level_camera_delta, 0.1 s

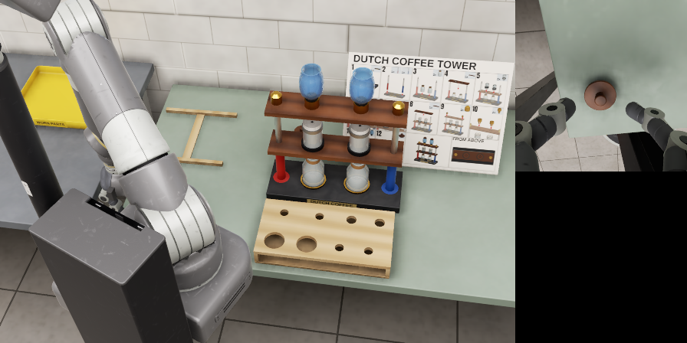R -410 1391 1154, 3 100 -1, 95 -3 -32, 63, tips 0 -44 176, 30 124 157, 0 42 178, -30 121 160. Base. Camera 1451, -5 74 68, 100 7 0

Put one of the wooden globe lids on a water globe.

R500524500500500500492t500505500i500500500m500495500r500504496 B500500500
